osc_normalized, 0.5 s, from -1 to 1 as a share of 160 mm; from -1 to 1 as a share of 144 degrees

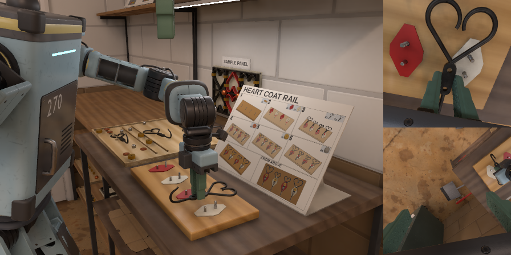R 380 -335 458, 0 0 -100, 0 100 0, 110. L 434 -91 65, 0 0 -100, 44 -90 0, 18. Base. Camera 398 -835 457, 3 96 -29, 100 -4 -2

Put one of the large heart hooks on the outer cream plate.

[0.000, 0.000, 0.000, 0.000, 0.000, 0.000, -1.00, 0.131, -0.088, -0.011, 0.000, 0.000, 0.000, 0.84, 0.000, 0.000, 0.000]
